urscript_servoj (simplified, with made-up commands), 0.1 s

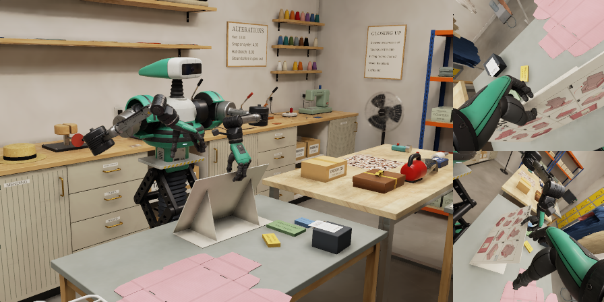R joints 52 67 -24 102 114 -93 -47, 416 -281 372, 1 8 -100, 17 98 8, 96, tips 15 -12 123, 21 106 124, 4 106 125, -13 107 122, -28 104 102. L joints 91 12 -87 86 75 -88 71, 458 -66 247, -39 2 -92, -92 3 39, 26, tips 15 -27 125, 24 -67 125, 6 -67 125, -10 -40 66, -22 -39 59. Torso joints 337. Base. Camera 1675 -1340 726, -69 70 -21, 71 70 1
right: servoj([0.9123, 1.1777, -0.4212, 1.7730, 1.9875, -1.6261, -0.8178])
right: rq_move(0)
right: set_thumb([0.015, -0.012, 0.123])
right: set_index([0.021, 0.106, 0.124])
right: set_middle([0.004, 0.106, 0.125])
right: set_ring([-0.013, 0.107, 0.122])
right: set_little([-0.028, 0.104, 0.102])
left: servoj([1.5860, 0.2149, -1.5157, 1.4925, 1.3048, -1.5379, 1.2377])
left: rq_move(187)
left: set_thumb([0.015, -0.027, 0.125])
left: set_index([0.024, -0.067, 0.125])
left: set_middle([0.006, -0.067, 0.125])
left: set_ring([-0.010, -0.040, 0.066])
left: set_little([-0.022, -0.039, 0.059])
set_torso([0.337])
set_base([0.000, 0.000, 0.0000])

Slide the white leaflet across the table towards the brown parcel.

right: servoj([0.9096, 1.1795, -0.4200, 1.7713, 1.9889, -1.6256, -0.8215])
left: servoj([1.5699, 0.2234, -1.5246, 1.5178, 1.2893, -1.5275, 1.2573])
left: rq_move(213)
left: set_thumb([0.015, -0.032, 0.125])
left: set_index([0.024, -0.062, 0.125])
left: set_middle([0.006, -0.062, 0.125])
left: set_little([-0.021, -0.039, 0.059])
set_base([0.000, 0.000, -0.0001])
